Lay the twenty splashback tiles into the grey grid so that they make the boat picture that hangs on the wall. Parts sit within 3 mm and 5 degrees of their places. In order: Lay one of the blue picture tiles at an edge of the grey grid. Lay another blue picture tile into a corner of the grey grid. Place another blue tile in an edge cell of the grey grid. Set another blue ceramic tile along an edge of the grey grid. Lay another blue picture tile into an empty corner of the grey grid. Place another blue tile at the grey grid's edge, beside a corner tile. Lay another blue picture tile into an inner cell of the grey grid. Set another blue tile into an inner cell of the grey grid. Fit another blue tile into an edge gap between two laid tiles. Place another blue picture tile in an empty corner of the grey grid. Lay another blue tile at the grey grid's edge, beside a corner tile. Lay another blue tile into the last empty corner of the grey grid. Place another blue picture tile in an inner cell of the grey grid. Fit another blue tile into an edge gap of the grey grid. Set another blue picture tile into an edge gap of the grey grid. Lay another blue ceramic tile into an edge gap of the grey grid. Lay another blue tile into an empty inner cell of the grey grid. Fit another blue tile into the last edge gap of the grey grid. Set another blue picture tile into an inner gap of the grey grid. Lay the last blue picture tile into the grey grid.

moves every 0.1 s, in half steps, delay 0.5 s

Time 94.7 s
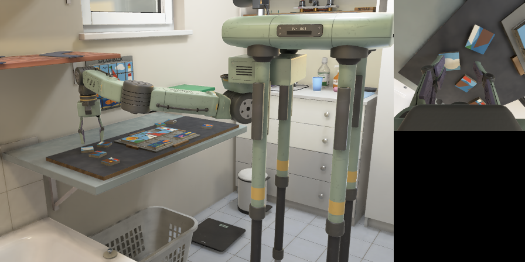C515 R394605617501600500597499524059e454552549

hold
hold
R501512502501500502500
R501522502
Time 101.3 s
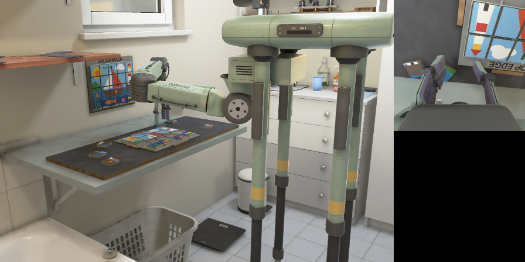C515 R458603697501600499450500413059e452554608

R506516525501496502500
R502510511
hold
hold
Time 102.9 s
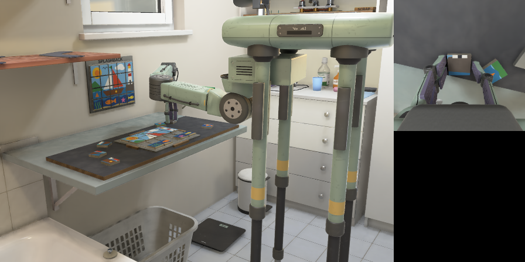C515 R466612724500600500462501407050e464559634

R501474497500498500500
R502462492500488500500e498478494
R504462481500474500500e491474482
R508470464500450500500e480476465
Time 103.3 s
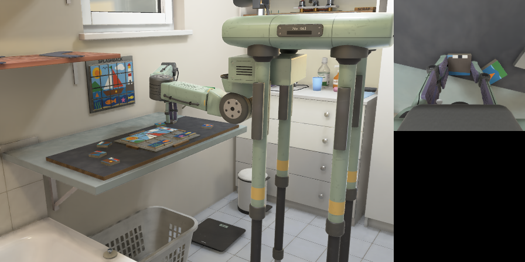C515 R466612724500600500462500407047e464559634

R511484450500430500500e472484452
R514492439499412498500e468490442
R515496431499402498500e468490438
R516500428499398498500e470488434
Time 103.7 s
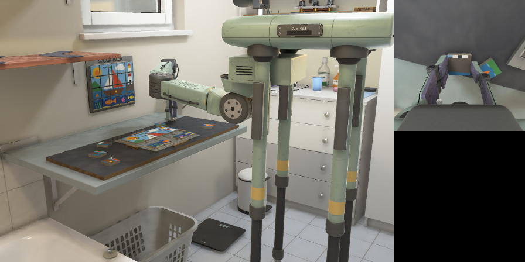C515 R466606723500600500468500405046e464557634

R518500427499396498500e474486436
R518500427499396498500e477482434
R518498427499396498500e481482436
R515500427498398497500e484478434
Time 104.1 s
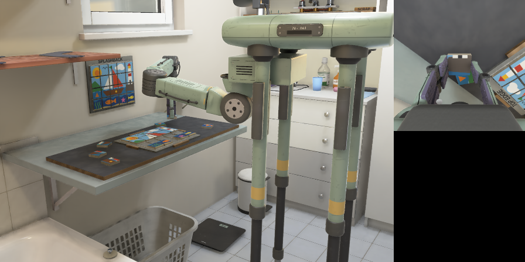C515 R468603712500600501519501402046e459553624

R517500425498396497500
R518500427499396498500
R518498427499396498500e496472438
R516498428499396498500e500464433
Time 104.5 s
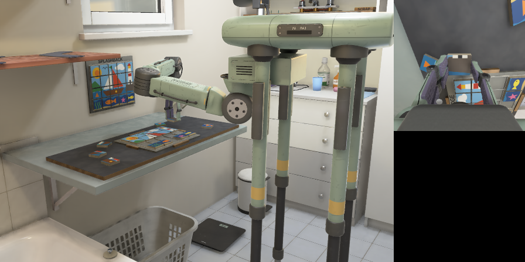C515 R472603698499600501579501439046e453550611

R515500431499400498500e503468437
R514506439499412498500e505472445
R510512453499432498500
R507514470497456499500
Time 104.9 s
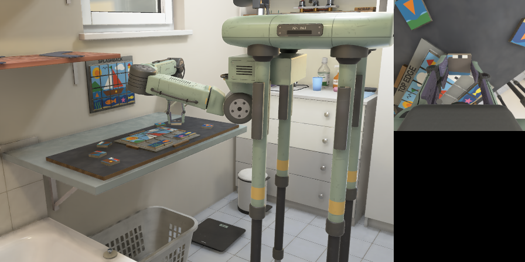C515 R476603683500600501600500508046e451545597

R504512483498476501500e495512489
R500506493500490500500
R499502498
hold
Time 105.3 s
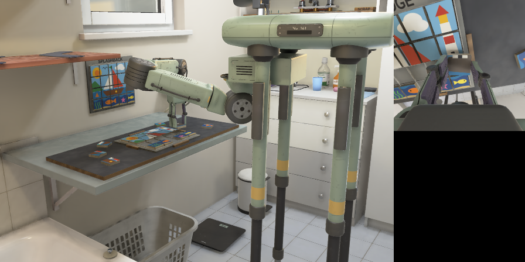C515 R479604669500600501574500568046e451539584

hold
R501510502
R501518502
R503518501
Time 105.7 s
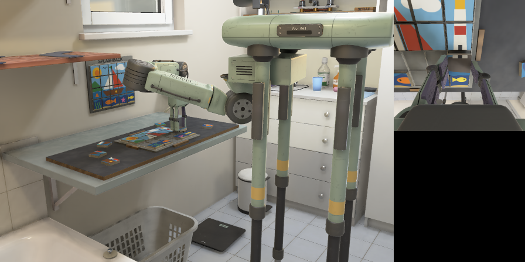C515 R479606666500600500562500579046e451539580

R500512500
R500508500
R500506500498498501512
hold
R500500500500500500500
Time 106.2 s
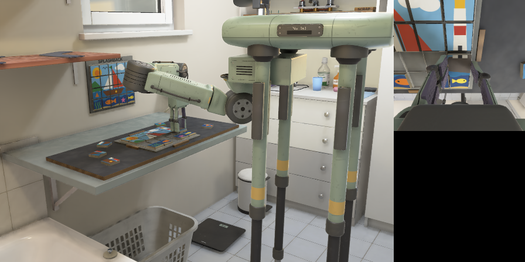C515 R480608666500600500562500579046e451541581

R500500500
R500498500
R500490500
R501478502
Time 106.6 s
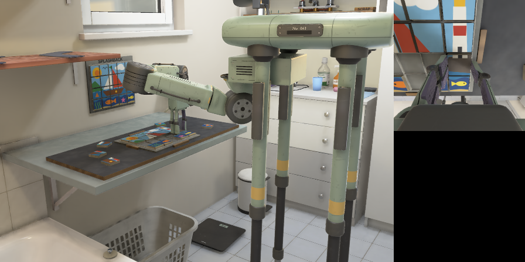C515 R480610666500600500562500579047e450541581

R508468509500496500500
R521466522500492500500
R540478541500488500500e504498554
R556492559500482500500e503514579
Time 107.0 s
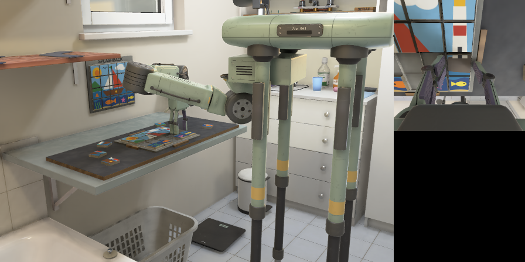C515 R480610666500600500562500579059e450542581

R571500571500478500500
R575502578500476500500
R580500582500474500500
R579502580500474500500e538488601
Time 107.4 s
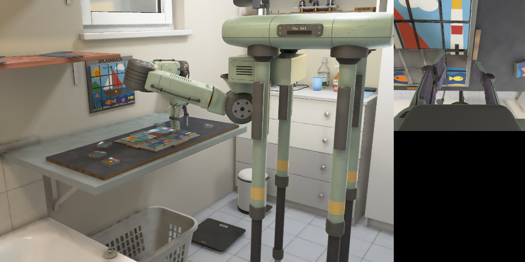C515 R481605667500600500560500580059e451539583

R566508567503478501500
R553516554503482501500
R534520535502488499500
R519518519502494499500
